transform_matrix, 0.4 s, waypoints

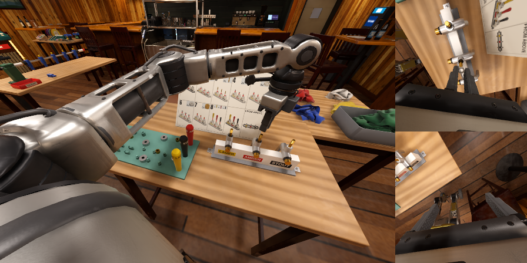R 377 -282 311, 0 0 -100, 0 -100 0, 110. L 503 52 181, 0 0 -100, 98 -20 0, 14. Base. Head 34 42. Camera 109 47 453, 61 42 -67, 57 -82 0
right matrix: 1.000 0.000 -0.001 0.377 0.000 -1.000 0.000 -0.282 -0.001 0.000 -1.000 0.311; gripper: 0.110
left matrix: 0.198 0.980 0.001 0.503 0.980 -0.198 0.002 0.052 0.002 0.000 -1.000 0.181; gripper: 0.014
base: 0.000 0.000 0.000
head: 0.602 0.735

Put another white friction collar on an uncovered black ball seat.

right matrix: 1.000 -0.001 -0.001 0.377 -0.001 -1.000 0.001 -0.281 -0.001 -0.001 -1.000 0.311
left matrix: 0.198 0.980 0.001 0.503 0.980 -0.198 -0.001 0.052 -0.001 0.001 -1.000 0.176; gripper: 0.000
head: 0.600 0.733
